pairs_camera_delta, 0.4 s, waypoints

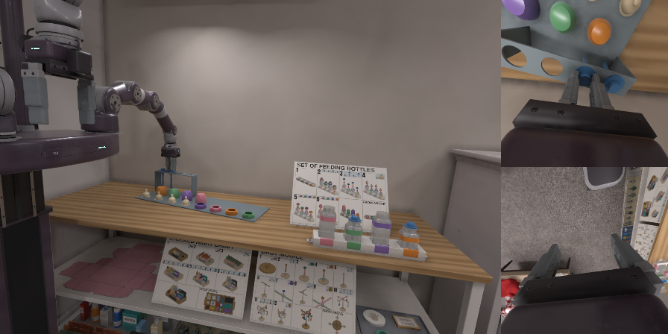R -341 -91 499, -5 98 17, 17 -16 97, 94. L -458 11 1565, -4 97 24, -96 -10 25, 24. Base. Camera 455, 5 -98 -17

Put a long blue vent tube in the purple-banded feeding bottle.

R: position x=+0 y=+0 z=+0 rotation rx=+0.0 ry=+0.0 rz=+0.1 | L: position x=+1 y=-25 z=-4 rotation rx=+0.1 ry=+0.0 rz=+0.0 grip=-4 | base forward=+0 left=+0 turn_left=+0.0
